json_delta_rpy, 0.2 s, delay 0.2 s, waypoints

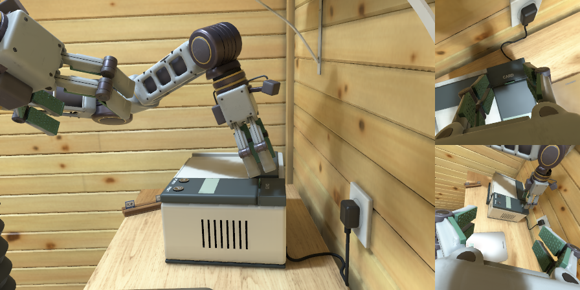R 452 -37 344, 41 68 -61, 91 -36 22, 112. L 692 170 206, 34 -5 -94, -13 -99 0, 70. Camera 625 -514 414, -2 97 -25, 100 1 -4

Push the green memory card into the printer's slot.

{"right": {"position": {"x": 0.0, "y": -0.2, "z": 0.0}, "rotation": {"roll": 0.0, "pitch": -0.1, "yaw": 0.0}}, "left": {"position": {"x": -63.9, "y": 8.1, "z": 50.0}, "rotation": {"roll": 0.1, "pitch": 0.0, "yaw": 0.0}}}
